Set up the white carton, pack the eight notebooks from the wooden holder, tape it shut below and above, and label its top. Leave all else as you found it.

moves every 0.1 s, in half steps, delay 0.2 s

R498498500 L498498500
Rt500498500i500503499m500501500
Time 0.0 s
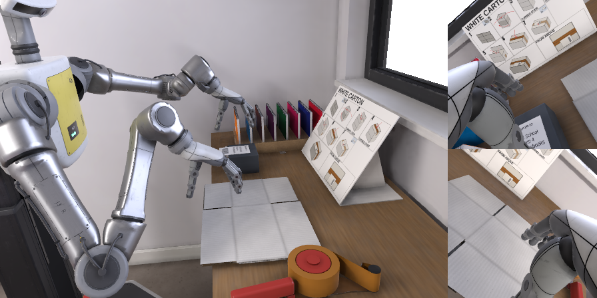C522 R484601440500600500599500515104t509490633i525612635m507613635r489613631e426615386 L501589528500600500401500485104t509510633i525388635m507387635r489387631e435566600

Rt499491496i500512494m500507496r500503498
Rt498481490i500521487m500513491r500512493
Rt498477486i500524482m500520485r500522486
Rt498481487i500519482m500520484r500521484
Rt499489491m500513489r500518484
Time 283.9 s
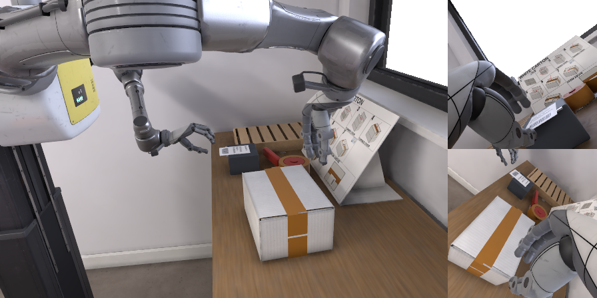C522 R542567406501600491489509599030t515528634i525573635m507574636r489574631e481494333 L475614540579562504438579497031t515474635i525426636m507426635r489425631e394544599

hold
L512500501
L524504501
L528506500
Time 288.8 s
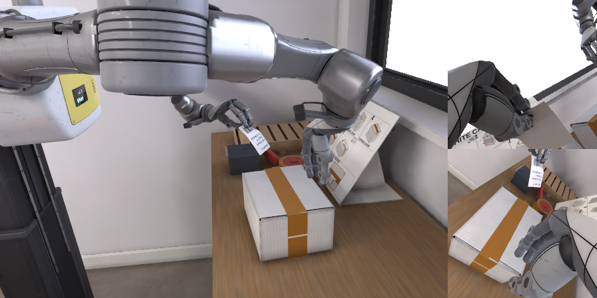C522 R542580406501600491489509599030t515528634i525573635m507574636r489574631e482502334 L514583507566553447455585529000t518456633i525444636m506443634r489447631e421532599

R498514498 L568474436496542494500t497490496e596510458
R498514498 L566476432496542494500t497490496e609500449
R498514498 L562478430496540496500t496490497e615490441
R498512498 L554484427496540496500t496490497e612490431
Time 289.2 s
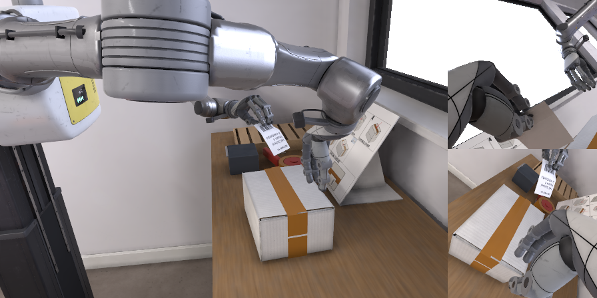C522 R542583406501600491489509599030t515528634i525573635m507574636r489574631e483503334 L527578493549549428469587538000t518456633i525444636m506443634r489447631e439534590

R498512498 L545490421496538494500t496490497e605496421
R496512500 L533500414496534494500t496490497m500505498e601504412
R496514500 L524506408496532496500t496490497
R496514498 L518512405498530496500t496490496
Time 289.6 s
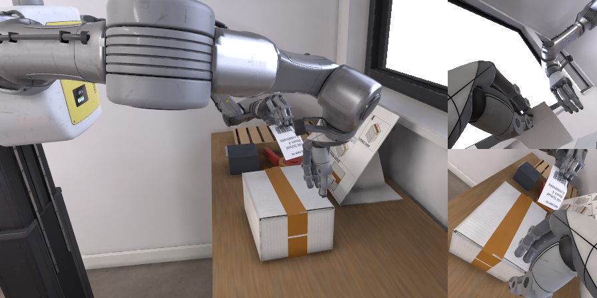C522 R542586406501600491489509599030t515528634i525573635m507574636r489574631e483505334 L537576476529545415484589542000t518456634i525444636m506443635r489447631e461533575

R498514498 L514514403498530496500t496490496
R498508500 L509512423498524498500t495490496
L504506462t495490496
Lt495490496m499505497
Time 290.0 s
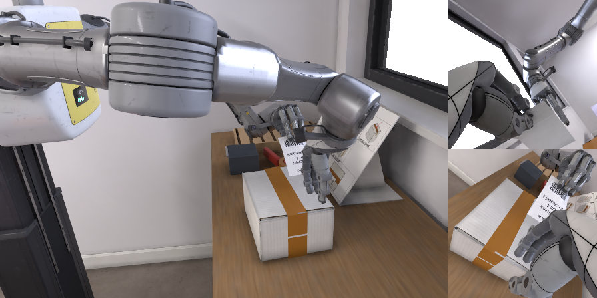C522 R543589405501600491489509599030t515528634i525573635m507574636r489574631e483507335 L540579456510542410495591542000t518456634i525444636m507443635r489447631e475537555

L494496504t495490496
Lt495490496
Lt495490497
Lt495490497
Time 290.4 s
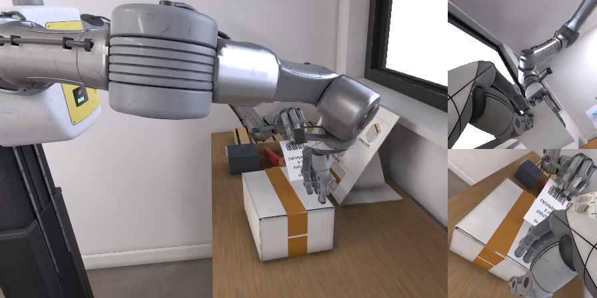C522 R542589406501600491489509599030t515528634i525573635m507574636r489574631e483507335 L539579455510542410495591542000t518456633i525444636m506444634r489447631e476537554

R498500500 Lt495490497
L500500502t495490496
R498498502 Lt495490496
Lt495490496
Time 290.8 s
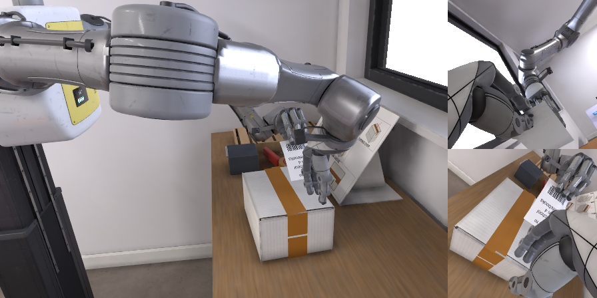C522 R542590405501600491489509599030t515528634i525573635m507574636r489574631e483507335 L540580455510543410495590542000t517456634i525444636m506444634r489447631e476537554

Lt495490496
Lt495490496
L498500500t495490497
L498516498t495490497
R496498504 L498532496t495489496
R495502522 L498538494t495489496
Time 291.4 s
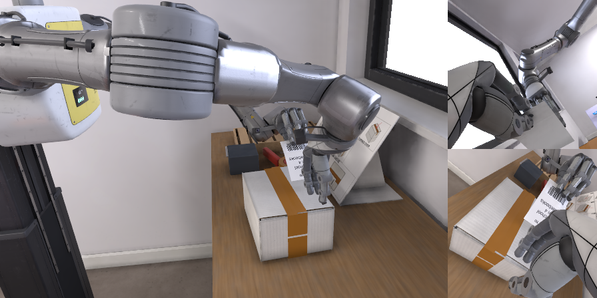C522 R543590406501600491489509599030t515528634i525573635m507574636r489574631e483507335 L540580455510543410495590542000t517456634i525444636m506444634r489447631e476538553

R495506542e520504529 L498538494t495490496
R493510553e524506537 L498540496t495490496
R493510555e522510535 L498540496t495490496
R489512551e520514533 L498538494t495490496
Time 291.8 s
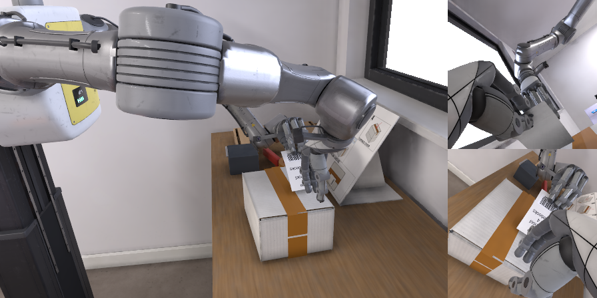C522 R542591411501600491489509599030t515528634i525573635m507574636r489574631e486507339 L540589454510542410495591542000t518456634i525444636m506444634r489447631e476544548

R491512547e518514531 L498536494t495490496
R493512543 L498520496t495490496
R492518539 Lt495489496
R494520530 Lt495489497
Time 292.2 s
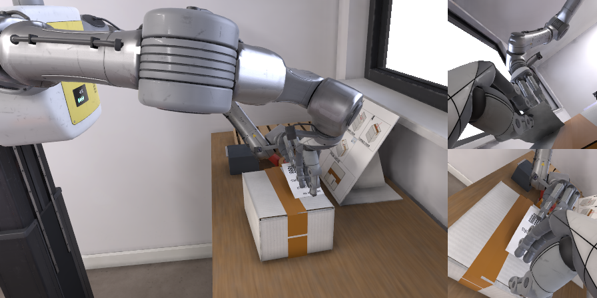C522 R541594422501600491489509599030t515528634i525573635m507574636r489574631e489509344 L540597453510542410495591542000t517456633i525444636m506444634r489447631e475550543

R495524524 L498496502t495489497
R497526514 Lt495489496
R497526508 Lt495490496
R496528504 Lt495490495m500505497
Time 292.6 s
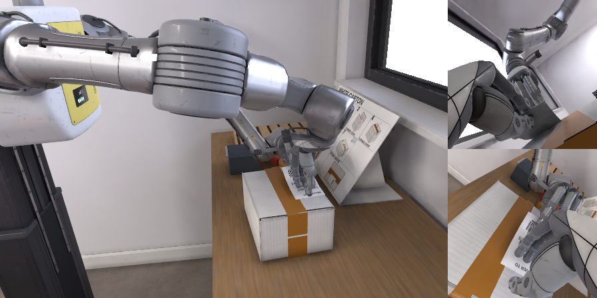C522 R541599428501600491489509599030t515528634i525573635m507574636r489574631e491513348 L541597453510542410495591542000t518456634i525444636m506444634r489447631e475549543

R496526504 Lt495490496
R496520500 Lt495489496
Lt495489496i499506498
R498518496i501505502 Lt495489496
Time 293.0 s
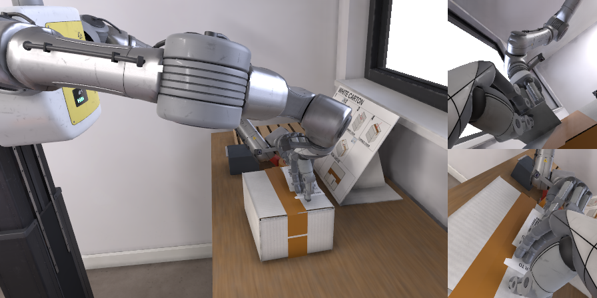C522 R540602429501600492489508599027t515528634i524570634m506571634r489574631e491515349 L540597453510543410495590542000t517457634i525444635m506444634r489447631e475549542

Rm500505502 Lt495489496
Ri500506503m500506502 Lt496492497i499505498m500503498
Ri500507503 L498496500t499497499i500502499m500501499
Ri500508503m500506502 L498494500t500501500i500499500m500499500
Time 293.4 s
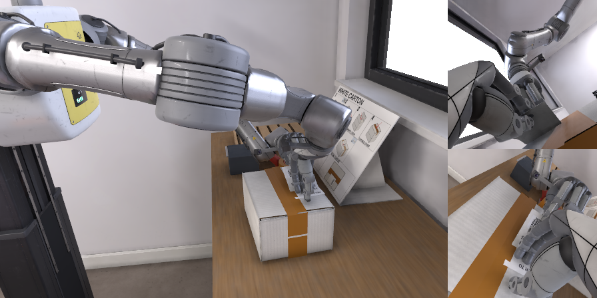C522 R540602429501600493489507599027t515528634i525570634m507571634r489574631e491516349 L540597453510543410495591542000t517457634i525444636m506444634r489447631e475550542

Ri501509502m500506502 L500494502r500499500
Ri501510502 L500494502t500501500i500499500m500499500r500498500
Rm500506502 L500494502i500498500m500498500r500498500
Ri501511503m500506503 L500494502t500502499i500496500m500497500r500496500
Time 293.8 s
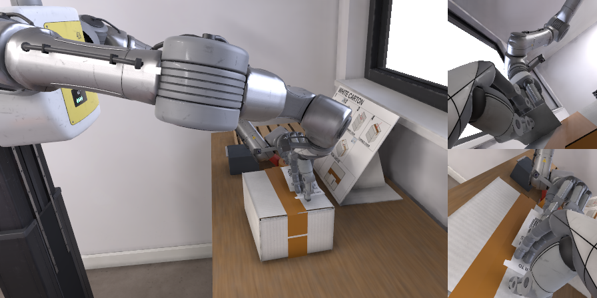C522 R540602429501600493489507599028t515528634i525570635m506573634r489574631e491516349 L540596453510543410495590542000t517459634i525443636m506443634r489447631e475549543

L500494502t499507500i500491500m500493501r500491500
Ri501512502 Lt498511499i500488500m500489501r500491500
Ri501512502 L500496504t498513499i500489500m500489501r500486501
L502496504t498511499
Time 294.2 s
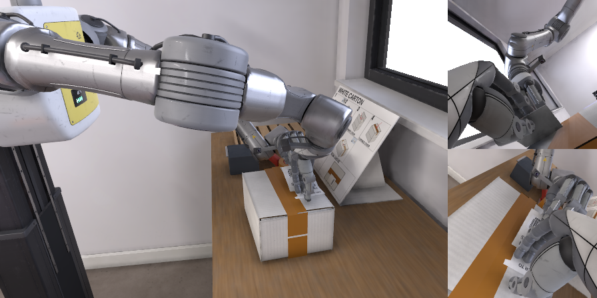C522 R540602429501600493489507599029t515528634i525571635m506574635r489574631e491516349 L540596453510543410495591542011t516465634i525437635m506438634r489440630e476549543

Ri501513502
hold
Lt500500501
Ri501513502 Lt500498501
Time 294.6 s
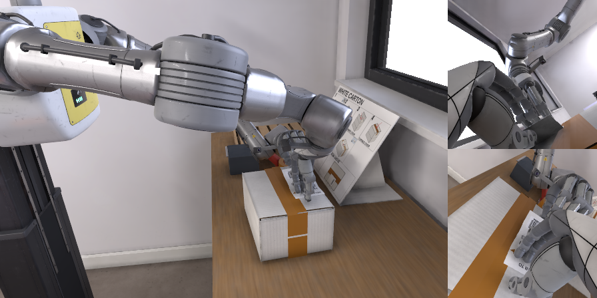C522 R541602429501600493489507599029t515528634i525572635m506574635r489574631e491516349 L540595452510542410495591542033t514477633i525428635m506429635r489428631e476549543

Lt500497501
Ri501514502 Lt500497500
Lt500497500
Ri501515502 L497498524t500497500e500492508
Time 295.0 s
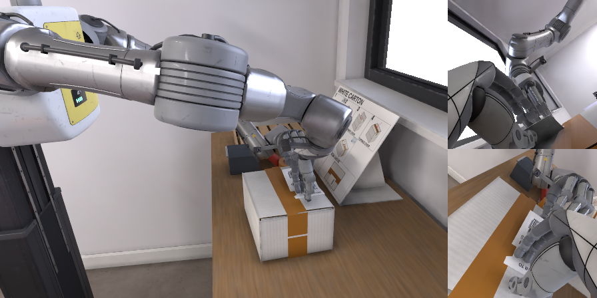C522 R541602429501600493489507599029t515528634i525572635m506574635r489574631e491516349 L540595453510542410495591542031t514475634i525428635m506428635r489428631e476548544

L492494561e494484532
L489486589t501496499e487480551
Ri500505501m501500501 L490480599t501496499e483476555
Ri500501501m501499501 L488478591e485476549
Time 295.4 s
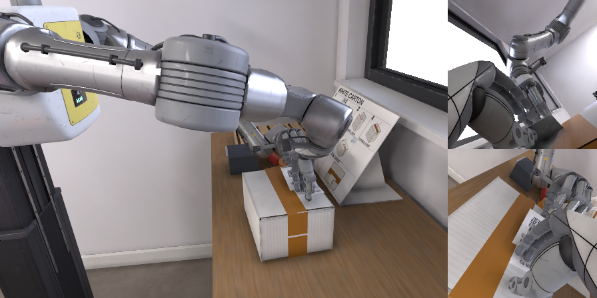C522 R541602429502600494489506599037t515528634i525584636m506578637r489574631e491515349 L539595459510542410495591542030t514474635i525428635m506428635r489428631e474546550

Ri500500501 L489478583t500499500e485478543
Ri500500501m500500501 L492482559e490484529
Ri500499500 L498492526
Ri500498500m500500499
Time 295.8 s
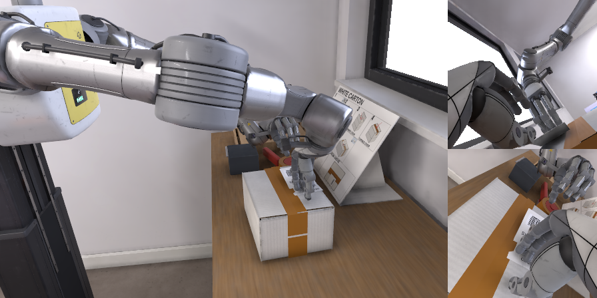C522 R541602430501600494489506599034t515527634i525581637m507575637r489574631e491516349 L537590479511543410495590542026t515471634i525428635m506428635r489428631e470540561

Ri501497500 L500500498
Ri501495500
R492522504i500494500m500499499 L489484515
R490522525i500493500e514502531 L473462542
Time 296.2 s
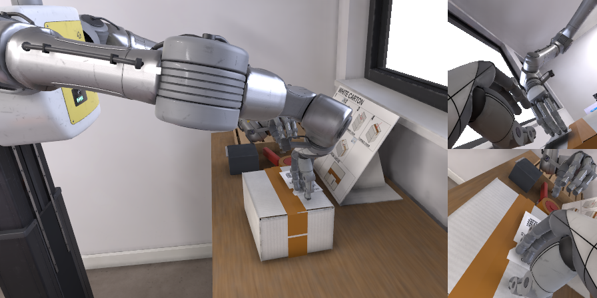C522 R541602430501600494490506599034t515527634i525580636m507575636r489574631e491516349 L537590481510542410495591542026t515471634i525428635m506428635r489428631e470540561

R488520539i500495500 L460446565
R489516547 L456442571
R489510551i501509503m500504502 L452444573
R489508553i502514504m500506504 L449446575
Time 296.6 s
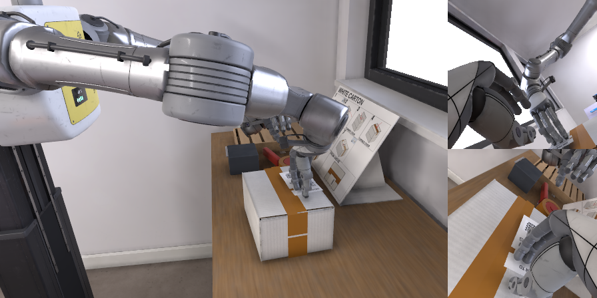C522 R540603436501600493490507599022t515527634i524562633m506569633r489574631e494515355 L531582490511543410495590543026t515471634i525428635m506428635r489428631e463531574

R489508553i502516504m500508504 L446452573504496502500e448442559
R487508555i502519504m500509504 L444458568510490503500e440434560
R492508535i502519504m500510504 L444462566512486505500
R494508504i502519503m500509503 L440466566514486505500
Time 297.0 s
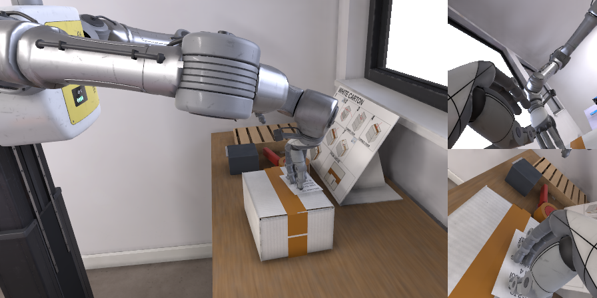C522 R539602447501600492489509599023t515528634i524565634m506569634r489574631e496516362 L521571505513545412493589545026t515471634i525428635m506428635r489428631e451518588

R498510472i502518502m500509503e495502488 L438468568514486505500
R501512454i502516502e493502478 L436468566514484505500
R503514444m501503502 L436468566514484507500
R502516438i500503501m501499501 L436468566516484507500
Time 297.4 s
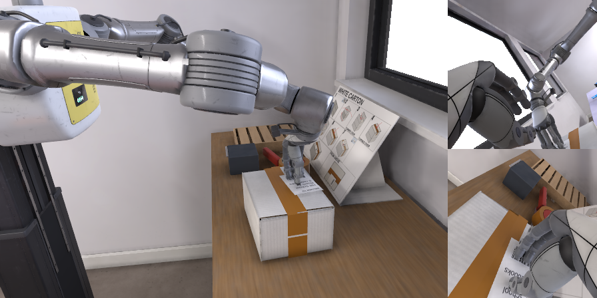C522 R539602447502600492489508599036t515528634i526579636m506580636r489574631e496515360 L509565521521555419484584552026t515471634i525428635m506428635r489428631e431504599

R502516436i500492500m500497500 L438468566516486505500
R502516434i499483500m500495499 L438468564514486505500
R502516436i499482499m500494499 L455476547510490505500
R504516438i498480498m500495498e491498481 L479488521
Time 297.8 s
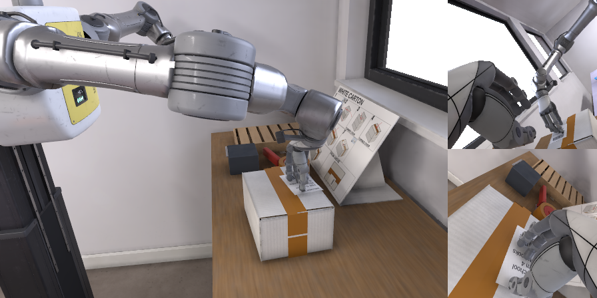C522 R540601437501600494489506599042t515527634i527592637m507579637r489574631e493515352 L496559536528565429474576559026t515471634i525428635m506428635r489428631e410491603

R505516452i498481497 L498500502502500500500
R504514474i498485497 L504502498500500500500
R499496486i499489498
R497468488i499495499
